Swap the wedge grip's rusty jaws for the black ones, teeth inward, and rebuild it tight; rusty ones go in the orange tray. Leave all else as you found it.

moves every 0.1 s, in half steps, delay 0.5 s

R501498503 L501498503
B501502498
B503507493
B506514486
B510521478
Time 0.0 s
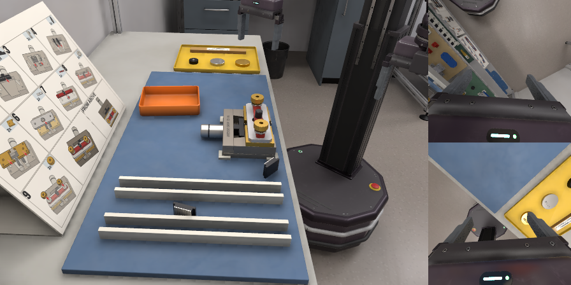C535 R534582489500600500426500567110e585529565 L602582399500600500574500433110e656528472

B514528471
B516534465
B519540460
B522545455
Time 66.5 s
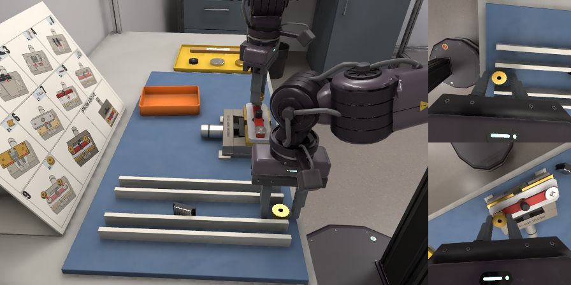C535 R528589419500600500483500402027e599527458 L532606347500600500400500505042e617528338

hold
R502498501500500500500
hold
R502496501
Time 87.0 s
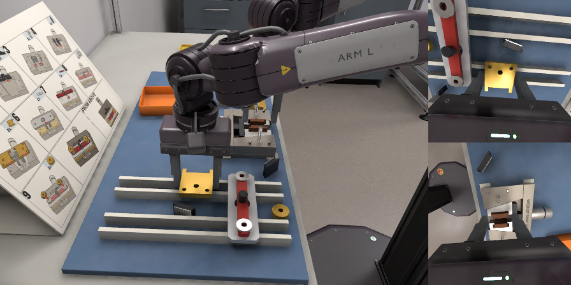C535 R527593402500600500400500504050e603527451 L496602360500600500400500504058e580522343

R502522501
R502514501500500500460 L504500502500500500512
R502506501500500500460
R501500503500500500460
hold
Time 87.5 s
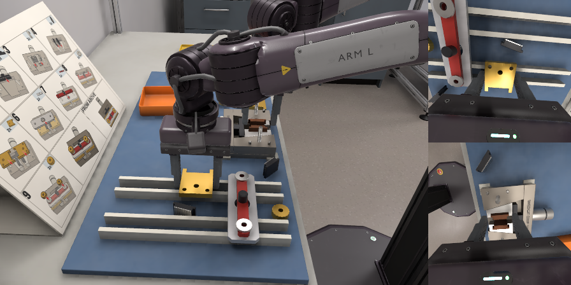C535 R527596402500600500400500504050e602527451 L496602360500600500400500504058e580522343

hold
R504498502500500500460
hold
L501496503
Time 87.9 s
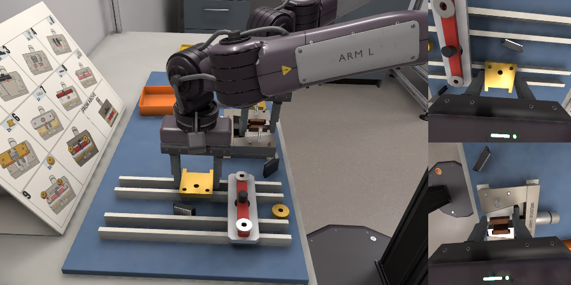C535 R527599401500600500400500504050e602527450 L496602360500600500400500504058e580522343

L501488503
L502472501
L502466501500488500482
L501470498500468500500
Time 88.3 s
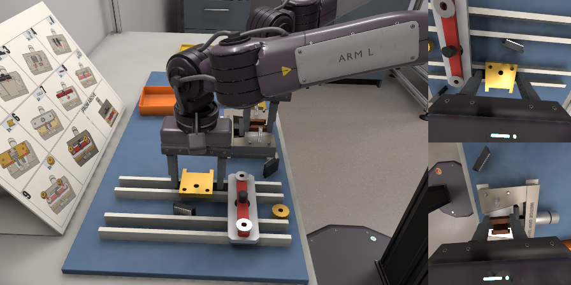C535 R527599402500600501400500504039e602527451 L496602360500600500400500504070e580522343

L502478496500444500500
L499480491500418500500
L497482486500400500500
L499486482500392500500
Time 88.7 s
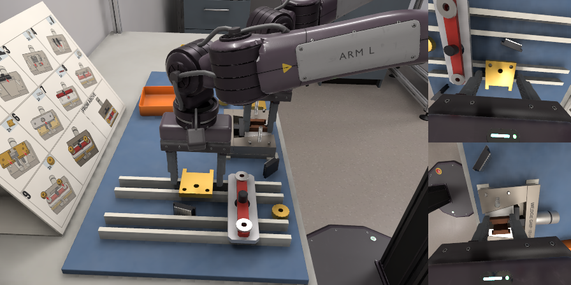C535 R527599402500600501400500504039e602527451 L496599360500600500400500503070e581523344

L498490480500388500500
L496492479500388500500
L494492478500388500500
L495494476498388499500
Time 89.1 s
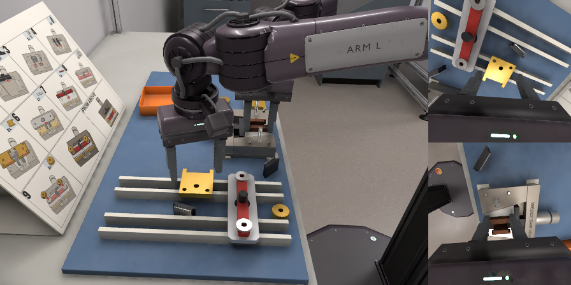C535 R527599402500600501400500504039e602527451 L495594359500600500412500453054e584524348

L497498477498388499500
L497502477500388500500
L496504479499392502500
L499508482498400499500
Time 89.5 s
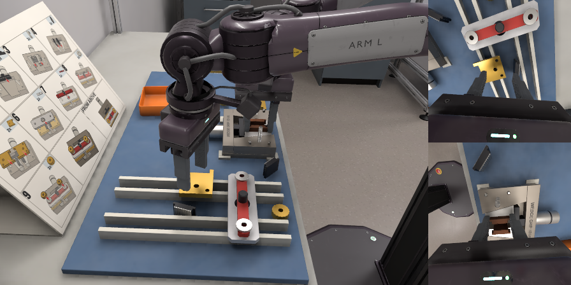C535 R527599402500600501400500504039e602527451 L494592355500600501469501405052e584524350

L500512489500420500500
L500516494500448500500
L502512496498472499500
hold
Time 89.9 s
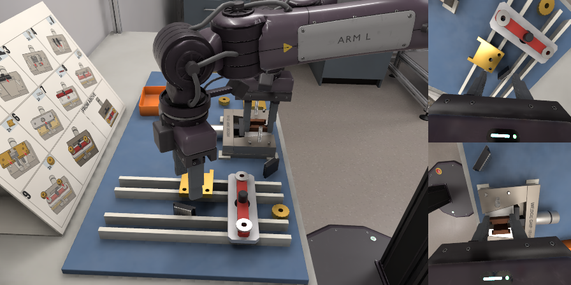C535 R527599402500600501400500504039e602527450 L492592348500600501562501421052e580522353

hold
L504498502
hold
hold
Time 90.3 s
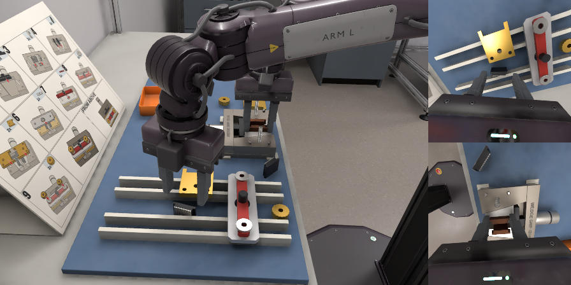C535 R527599402500600500400500504039e602527451 L492596346500600500593500464052e576520356

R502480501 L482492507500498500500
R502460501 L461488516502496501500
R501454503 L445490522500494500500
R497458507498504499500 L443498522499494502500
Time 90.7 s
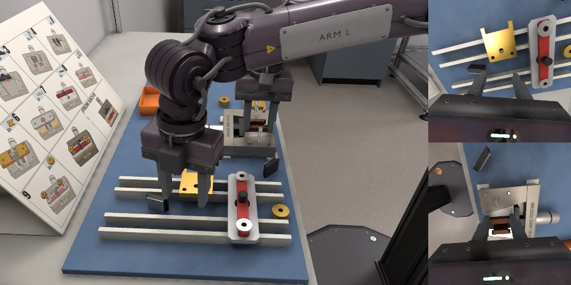C535 R527599402500600501400500504039e602527451 L492596346500600500594500466052e576520356

R475468524500520500500 L463514515
R451482544500540500500 L493530506
R431494560500562500500 L504528500500500500500
R420504570500576500500 L504518500
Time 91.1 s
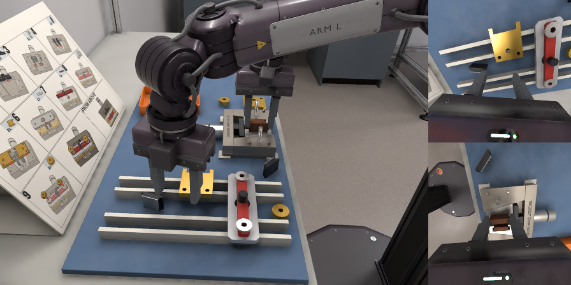C535 R527594401500600500400500504039e603527451 L486595348500600500595500468052e567514357

R411508577501584503500 L506512502
R410510579501586503500
R409510577500586500500
R410512575500584500500e415456496
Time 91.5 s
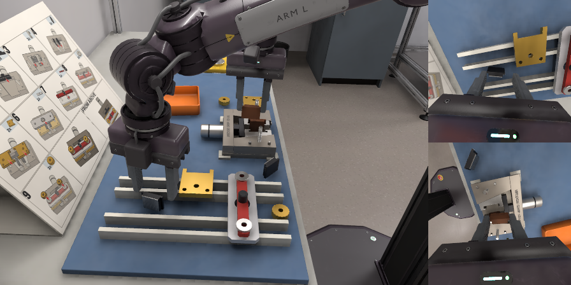C535 R521588407500600500402500520039e601527451 L479599351500600500595500470052e560508357

R419514568502574501500
R434520559501564503500
R458528539501542503500
R478534521501522503500
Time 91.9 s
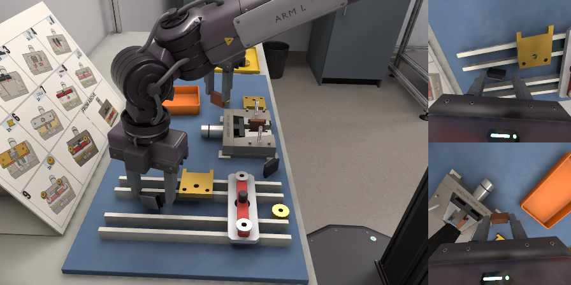C535 R503590424500600500433500574039e589523449 L478600351498600500595502470052e559506356

R492526508
R502514501500502500500 L518508499500500496460
L518510499500500496460
R506498502 L515510500500500496460
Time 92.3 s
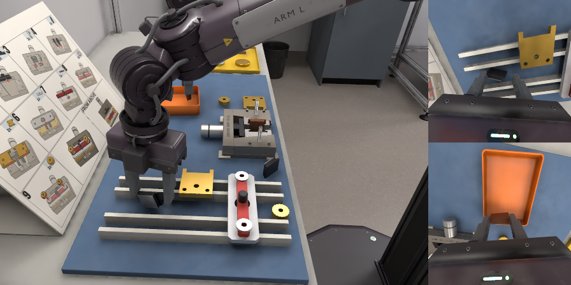C535 R484596441500600500488500599039e567509449 L477600351498600500595502470052e559507356

hold
L515510500500500496460
L516512498500500496467
hold
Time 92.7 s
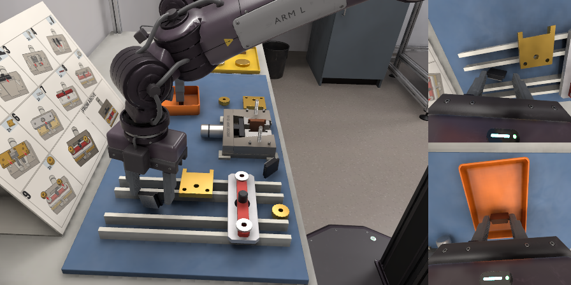C535 R481601442500600500495500600039e560502450 L478600351498600501595502470052e559507356

L506512500
hold
hold
hold
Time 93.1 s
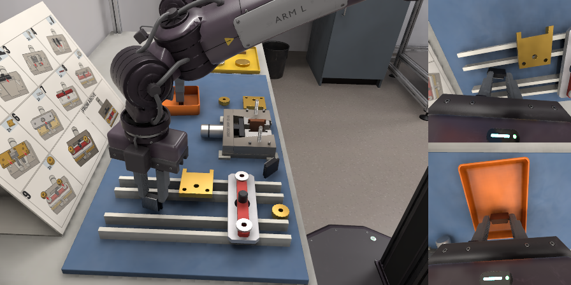C535 R482601442500600500494500600039e560501450 L478600351499600501596501470017e559507356

R503500499500500500511 L506512500500502500540
L506512502500502500540
L506512502500500500540
L506512502500500500540
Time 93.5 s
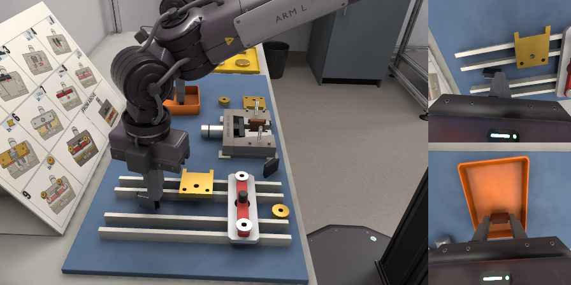C535 R482601442500600500494500600039e560501450 L479600351500600500595500470000e558506356

L506512502500502500540
L511512500500500500536
hold
hold
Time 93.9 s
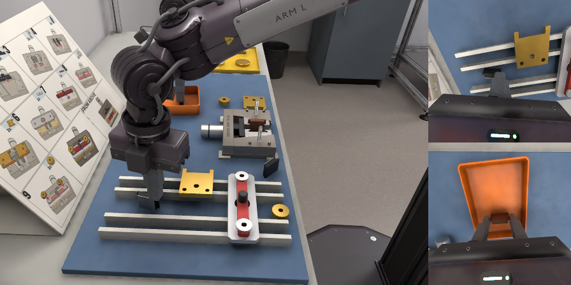C535 R482601442500600500494500600044e559500450 L479600351500600500595500470001e558506356

hold
hold
R504486502 L511500500
R504470502 L511484500
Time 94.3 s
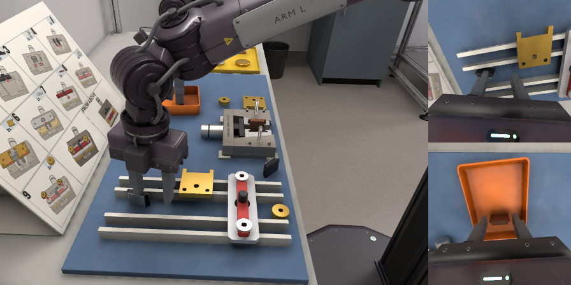C535 R482602442500600500494500600050e559500450 L478600351498600500595502470052e559507356

R512460497500496500500 L509464499
R524456490500490500500 L509452499
R544464479500472500500 L508468501
R566474463500446500500 L506504502
R583486448500426500500 L502518501
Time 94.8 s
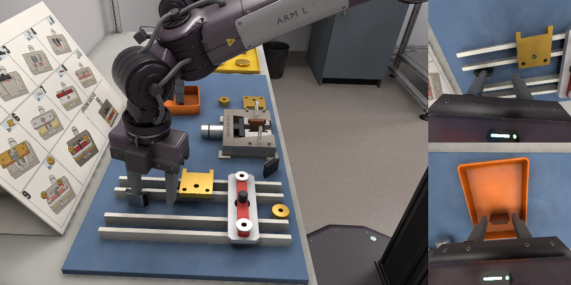C535 R481600442500600500495500600050e563505449 L478600351499600500595501470052e561509357

R591492439502412501500
R597494435500408500500 L504500500
R598494437500408500500
R589494444500418500500
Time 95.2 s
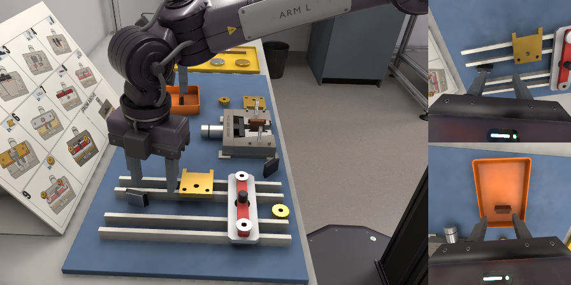C535 R487592438500600500478500598050e577517449 L479594351499600500595501470052e563510358

R572496454501434498500
R560502460501444498500 L502498501
R557508463501448498500
R548514468498460499500
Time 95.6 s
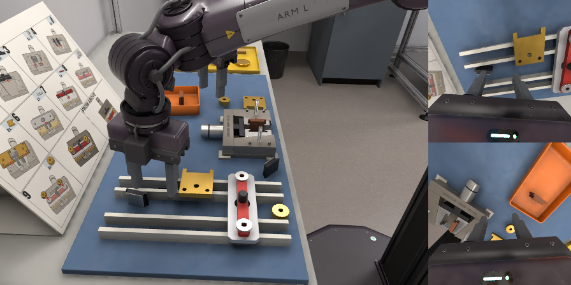C535 R504590426500600500429500570050e592524451 L479596351499600500595501470052e562509358

R532520481498480499500
R517520492500492500500
R507510499
hold
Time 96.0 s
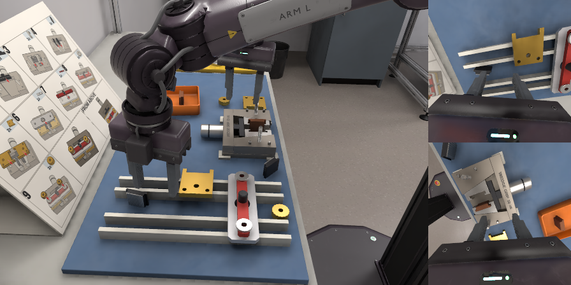C535 R522589413500600500402500518050e604528454 L479596351499600500595501470052e562509358

hold
hold
hold
hold
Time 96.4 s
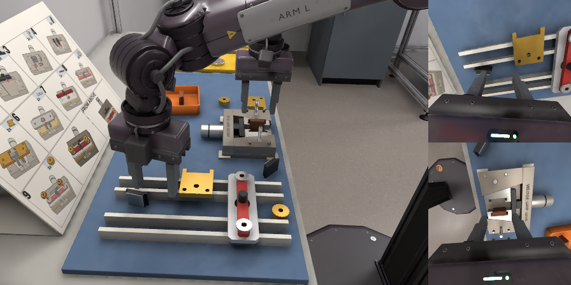C535 R528593409500600500400500503050e606528454 L479596351499600500595501470052e562509358

L504496500
hold
L504498500
L504498500
hold
L504494502
L498484504
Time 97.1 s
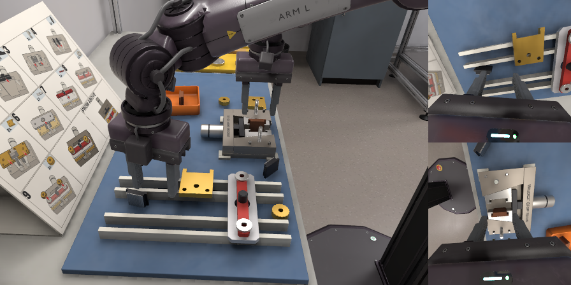C535 R528593409500600500400500504050e606528454 L479596351499600500595501470052e562510358

L490470504
L480450507498498499500
L475436509498496499500
L475438509500494500500
L480452507
L487476505
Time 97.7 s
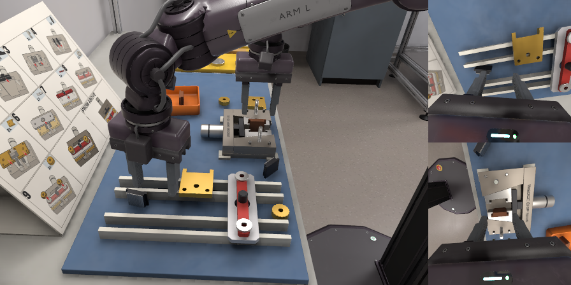C535 R528593409500600500400500504050e606528454 L478594351499600500595501470052e562509358

L492498503500498500500
L497504503
hold
hold
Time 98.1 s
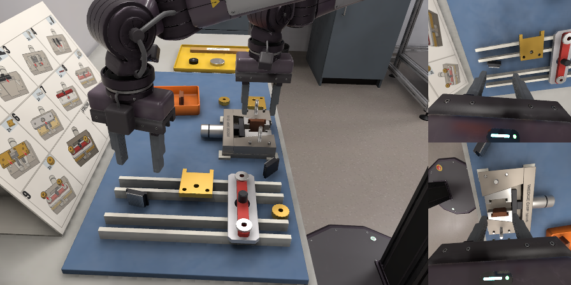C535 R528593409500600500400500504050e606528454 L472582353499600500596500473052e557505358

hold
hold
R502498501 L504496500
Re498512495 L504494500e493504501
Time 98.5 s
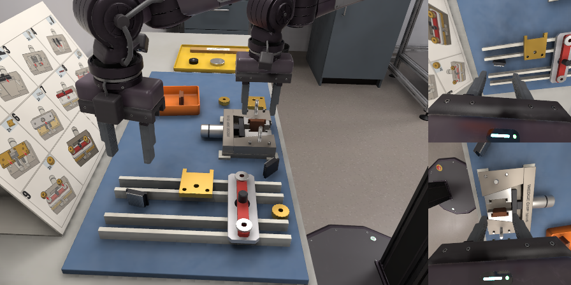C535 R528593409500600500400500504050e606528454 L470581353500600500597500474052e555502358

Re498524495 Le495518502
Re497530497 Le496528498
R501496503e497532497 Le497530497
Re498534495 Le497532497
Re496534494 L504498500e496532494
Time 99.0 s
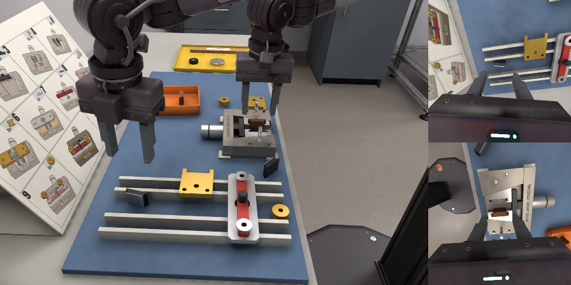C535 R528593409500600500400500504050e606529454 L470581353500600500597500474052e555503358

Re496532494 Le494528493
R503500499e496526494 Le493522495
Re493518495 L504498502e494514498
Le494504500
